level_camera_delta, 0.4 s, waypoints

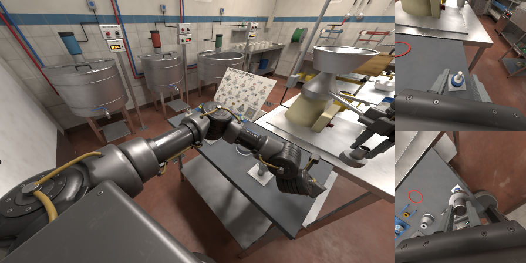R 502 301 266, 0 100 0, 18 0 -98, 28. L 445 478 275, 77 54 35, 42 0 -91, 50. Base. Camera 571, 0 65 76, 100 0 0

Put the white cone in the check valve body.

R500499500500500500472 L520527509500500500490 B500500500
